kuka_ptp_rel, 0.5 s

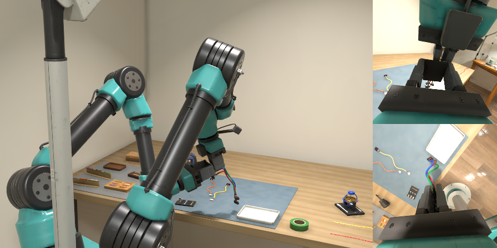R joints -24 36 100 132 -48 80, 573 -13 194, 31 -15 -94, -43 -90 0, 11. L joints -3 52 133 153 102 -21, 549 12 180, 86 -42 30, -44 -90 0, 44. Camera -665 -972 739, 72 64 -25, 67 -74 1

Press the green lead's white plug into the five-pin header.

R: PTP_REL {A1 0.48, A2 0.16, A3 -1.06, A4 0.45, A5 -0.37, A6 -1.19}
R: GRIP(8.0)
L: GRIP(33.8)
